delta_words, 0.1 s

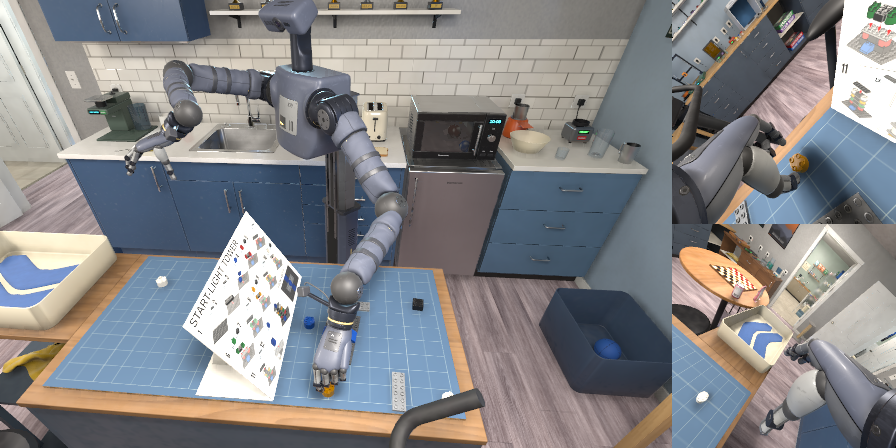R -551 447 901, -21 98 -2, -97 -21 -11, 96, tips 15 -12 123, 21 106 124, 4 106 125, -13 107 122, -28 104 102. L -28 747 441, 0 100 0, 33 0 94, 30, tips 15 -16 124, 15 -78 125, 6 -44 74, -10 -40 66, -21 -39 59. Base. Camera 819, 0 57 82, 100 1 0

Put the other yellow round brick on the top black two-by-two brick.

R right 0t500500500i500500500 L right 1 down 5t500500500i500500500m499501499r500500500l500500500 B500500500
